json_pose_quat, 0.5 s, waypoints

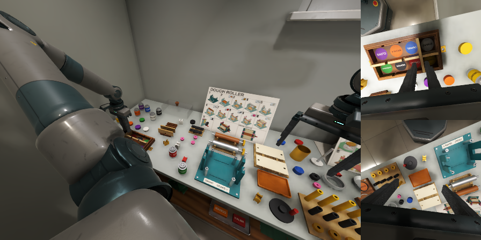R 575 32 266, 0 0 -100, 0 100 0, 128. L 153 741 75, 1 0 -100, -45 89 -1, 24. Base. Head 55 38. Camera 104 73 607, 45 64 -62, 82 -58 0
{"right": {"position": [0.575, 0.032, 0.266], "rotation": [0.001, 0.000, -1.000, 0.001], "gripper": 0.128}, "left": {"position": [0.153, 0.741, 0.075], "rotation": [0.004, -0.232, 0.973, -0.003], "gripper": 0.024}, "base": [0.000, 0.000, 0.000], "head": [0.953, 0.668]}

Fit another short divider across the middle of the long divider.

{"left": {"position": [0.217, 0.711, 0.105], "rotation": [0.036, -0.036, 0.998, -0.022]}}
